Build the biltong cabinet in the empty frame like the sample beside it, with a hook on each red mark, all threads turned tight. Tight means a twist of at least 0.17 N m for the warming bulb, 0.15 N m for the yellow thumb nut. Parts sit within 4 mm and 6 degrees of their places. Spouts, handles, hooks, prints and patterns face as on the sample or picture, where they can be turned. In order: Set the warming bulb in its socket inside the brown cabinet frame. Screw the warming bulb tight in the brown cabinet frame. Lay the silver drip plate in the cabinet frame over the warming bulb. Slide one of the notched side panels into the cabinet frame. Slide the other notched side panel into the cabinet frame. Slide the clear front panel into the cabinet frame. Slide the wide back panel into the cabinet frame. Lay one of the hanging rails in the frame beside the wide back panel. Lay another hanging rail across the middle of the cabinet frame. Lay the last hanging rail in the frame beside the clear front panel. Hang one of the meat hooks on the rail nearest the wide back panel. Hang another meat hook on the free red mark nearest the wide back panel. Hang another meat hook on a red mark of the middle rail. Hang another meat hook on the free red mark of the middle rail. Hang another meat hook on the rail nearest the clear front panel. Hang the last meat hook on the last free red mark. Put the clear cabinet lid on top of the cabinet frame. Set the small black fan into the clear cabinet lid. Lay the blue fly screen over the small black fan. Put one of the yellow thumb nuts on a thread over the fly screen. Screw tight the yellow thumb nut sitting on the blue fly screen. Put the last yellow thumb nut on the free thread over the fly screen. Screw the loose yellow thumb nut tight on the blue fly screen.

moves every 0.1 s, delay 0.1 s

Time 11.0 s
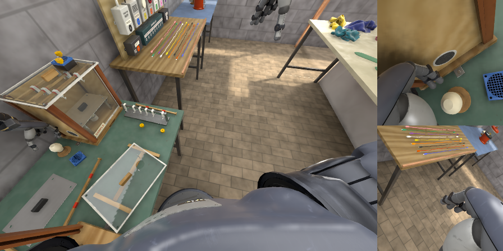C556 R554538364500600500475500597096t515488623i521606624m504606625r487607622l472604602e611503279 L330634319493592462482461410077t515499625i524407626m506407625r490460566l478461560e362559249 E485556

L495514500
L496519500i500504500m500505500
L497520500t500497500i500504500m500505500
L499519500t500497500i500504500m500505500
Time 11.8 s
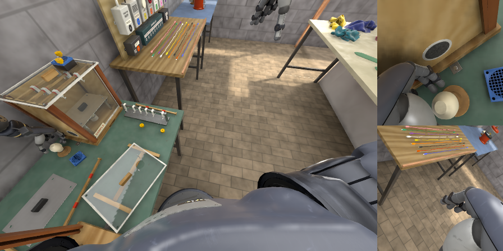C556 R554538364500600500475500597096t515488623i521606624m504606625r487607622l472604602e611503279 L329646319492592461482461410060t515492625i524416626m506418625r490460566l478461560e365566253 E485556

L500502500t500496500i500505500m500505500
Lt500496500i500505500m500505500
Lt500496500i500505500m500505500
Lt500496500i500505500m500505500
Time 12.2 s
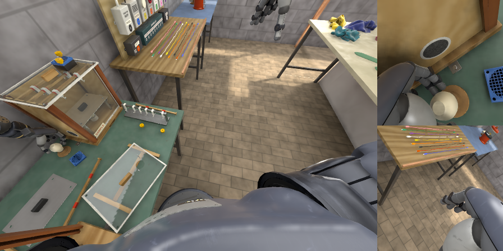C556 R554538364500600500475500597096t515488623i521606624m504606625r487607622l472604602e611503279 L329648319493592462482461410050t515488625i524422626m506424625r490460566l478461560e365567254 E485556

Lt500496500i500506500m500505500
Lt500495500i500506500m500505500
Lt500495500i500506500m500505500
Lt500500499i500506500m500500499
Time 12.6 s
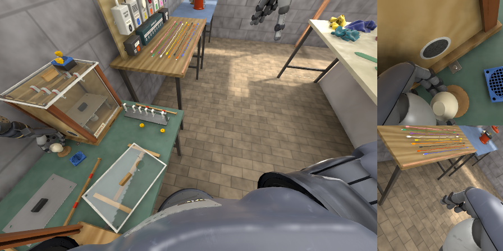C556 R554538364500600500475500597096t515488623i521606624m504606625r487607622l472604602e611503279 L329648319492592462482461410040t515484625i524429626m506430626r490460566l478461560e365567254 E485556

Lt500496499i500502499m500502499
Lt500490499i499503499m500504499r500500498l501500498
Lt501489499m500504499r500500497
Lm500504499r500500497l501500497
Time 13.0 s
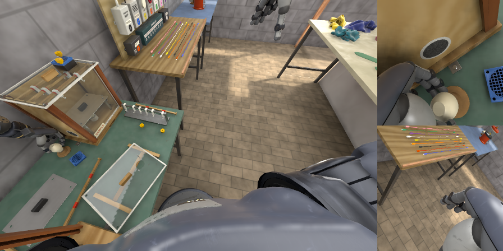C556 R554538364500600500475500597096t515488623i521606624m504606625r487607622l472604602e611503279 L329648319492592462482461410038t515483624i524430625m506431625r490460566l479461559e365567254 E485556

Li500504499m500505498r500500497
Lr500500497l501500498
R500497500e500497500 L500497500t500491499r500500497l500500498e500493501
R500491500e500491500 L500491500e500487501
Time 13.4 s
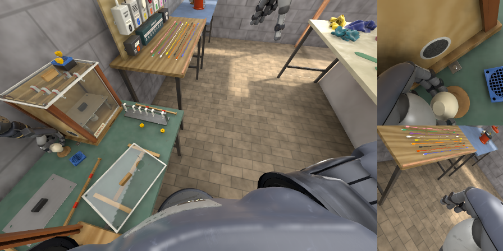C556 R554538364500600500475500597096t515488623i521606624m504606625r487607622l472604602e611503279 L329648319492592462482461410037t516483624i524430625m507431625r490460562l479461556e365567254 E485556

R500484500e500484500 L501484500t500490499i499505499r500500497l500500498e500483500
R500479499e500480500 L501479500l500499498e500480499
R500474499e499478500 L500474499r500499497l500499498e499477498
R500475500e499478500 L500474500l500499498e499477498
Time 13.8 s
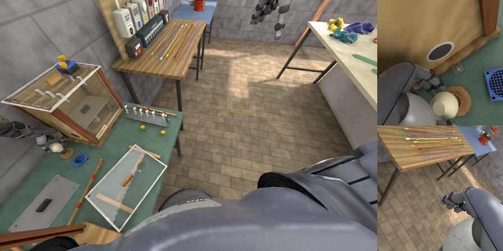C556 R554537364500600500475500597096t515488623i521606624m504606625r487607622l472604602e611503279 L329647319492592462482461410037t515483625i524430625m507431625r490460559l479460553e365565254 E485556

R500478500e500479500 L500478500t501489498e500479500
R501479500e500479500 L500479500r499499499l500499499e500479500
R501480500e500479499 L500480500m500505498l500499499e500479500
R500480500e500479500 L500479499r500499499e500480500
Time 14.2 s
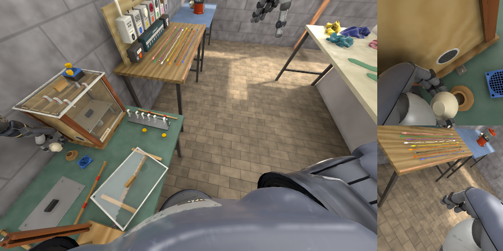C556 R554536364500600500475500597096t515488623i521606624m504606625r487607622l472604602e611502279 L329646319492592462482461410037t515482624i524430625m507431625r490459557l478459552e365565254 E485556

R500480499e500479500 L500479499e500479500
R500480500e500479500 L500480500e500479501
R500479500e500480500 L500479500e500479500
R500479500e500480500 L500479500e500480500
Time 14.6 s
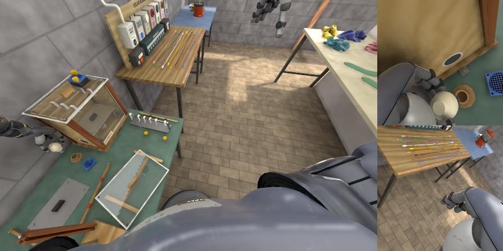C556 R554536364500600500475500597096t515488623i521606624m504606625r487607622l472604602e611502279 L329646319492592462482461410037t516482624i524430625m507431625r490458556l478458551e364565254 E485556

R500480500e500480500 L500480500e500480500
R500480500e500480500 L500480500e500481501
R500480500e500480500 L500479500e500480500
R500483500e501481500 L500482500e501481501
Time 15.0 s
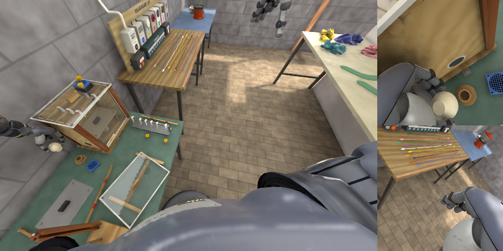C556 R554536364500600500475500597096t515488623i521606624m504606625r487607622l472604602e610502279 L329646319492592462482461410037t516482624i524430625m507431625r490458556l478458551e364565254 E485556

R501488500e502483500 L500488500e502484503
R501494500 L500495500
R500498500
hold
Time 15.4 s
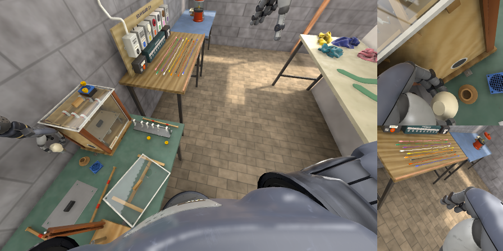C556 R554538364500600500475500597096t515488623i521606624m504606625r487607622l472604602e611503279 L329648319492592462482461410037t516482624i524430625m507431625r490458556l478458551e365566255 E485556

L500498500
hold
hold
E514500
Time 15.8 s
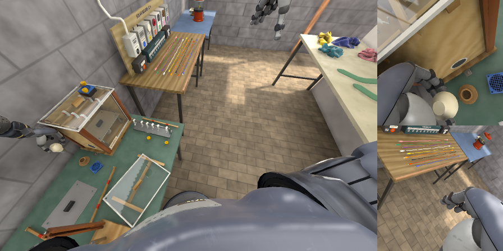C556 R554538364500600500475500597096t515488623i521606624m504606625r487607622l472604602e611503279 L329648319492592462482461410037t516482624i524430625m507431625r490458556l478458551e365565254 E485556

E541500
E575501
E601501
E611501
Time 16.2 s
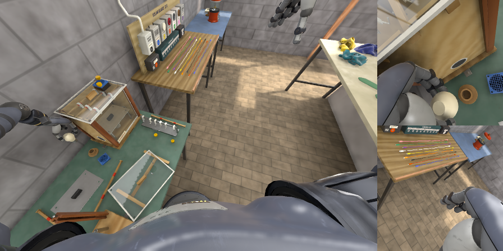C556 R571538355500600500488500599096t515488623i521606624m504606625r487607622l472604602e616503263 L342647341487592463470461413037t516482624i524430625m507431625r490458556l478458551e369565272 E493556

E600501
E571501
hold
hold
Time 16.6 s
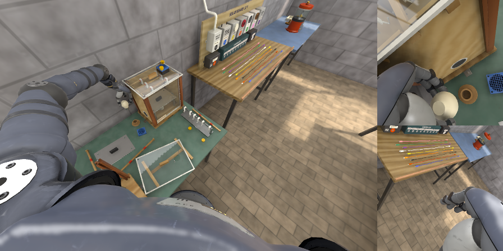C556 R615537313500600500531500595096t515488623i521606624m504606625r487607622l472604602e618503210 L401647395473592472436461433037t516482624i524430625m507431625r490458556l478458551e397565322 E518556

hold
hold
hold
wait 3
Le499508498
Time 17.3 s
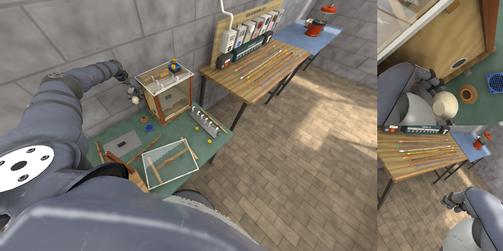C556 R619537306500600500536500593096t515488623i521606624m504606625r487607622l472604602e616503204 L410647401471592473433461437037t516482624i524430625m507431625r490458556l478458551e402565327 E521556

Le498512495
Le499513496
L500500500e500512497
Le501512497
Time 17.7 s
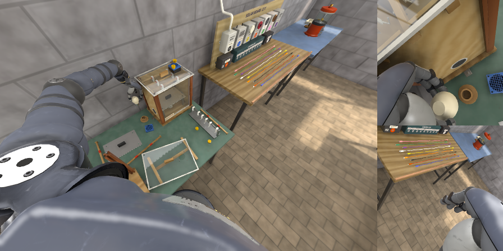C556 R619538306500600500536500593096t515488623i521606624m504606625r487607622l472604602e616503204 L410647401471592473433461437037t516482624i524430625m507431625r490458556l478458551e401570326 E521556

Le501512497
Le501511497
Le502512497
Le503512497
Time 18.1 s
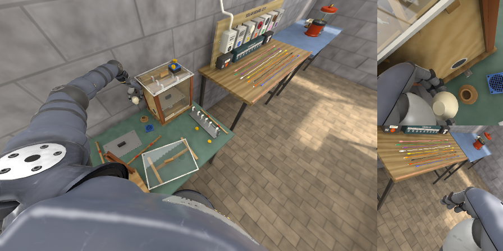C556 R619538306500600500536500593096t515488623i521606624m504606625r487607622l472604602e616503204 L410648401471592473433461437037t516482624i524430625m507431625r490458556l478458551e402575324 E521556

Le504512498
Li499506499m499506499r499499500e505512498
Le506512498
Lt500489498m500506498e507513498
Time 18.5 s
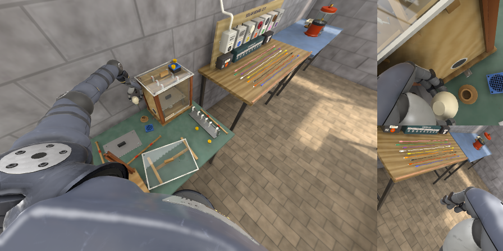C556 R619537306500600500536500593096t515488623i521606624m504606625r487607622l472604602e616503204 L410647401471592473433461437037t516482624i524430625m506431625r490458556l478458551e403580323 E521556

Le507513499
Le508512499
Le509511499
Le510511500
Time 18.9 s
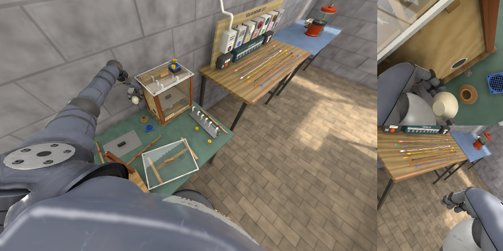C556 R619537306500600500536500593096t515488623i521606624m504606625r487607622l472604602e616503204 L410647401472592473433461437037t515483624i524431625m507431625r490457556l478458551e406585323 E521556

Le509509500
hold
hold
hold
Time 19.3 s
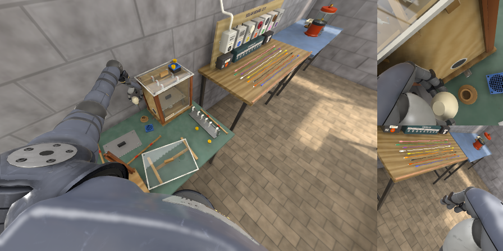C556 R619537306500600500536500593096t515488623i521606624m504606625r487607622l472604602e616503203 L410648401472592473433461437037t515483624i524431625m507431625r490457556l478458551e409589323 E521556

L498501492
L497503482
L496504471
L494504463
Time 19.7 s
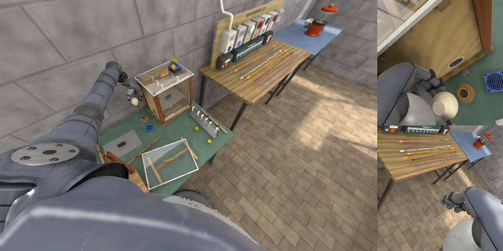C556 R619538306500600500536500593096t515488623i521606624m504606625r487607622l472604602e616503203 L410648397471592474433461437037t515483624i524431625m507431625r490457556l478458551e406591318 E521556

L491504455
L488503451
L485500450499498500500e465499453
L483498450499496500500e467494453
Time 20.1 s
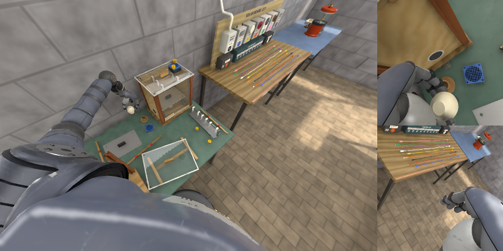C556 R619537306500600500536500593096t515488623i521606624m504606625r487607622l472604602e616503204 L406650379471592474433461437037t515483624i524431625m507431625r490457556l478458551e391595301 E521556

L481496451499492499500e470491452
L480496451499488499500e476493450
L482497451499484500500e484499448
L485499451499482501500
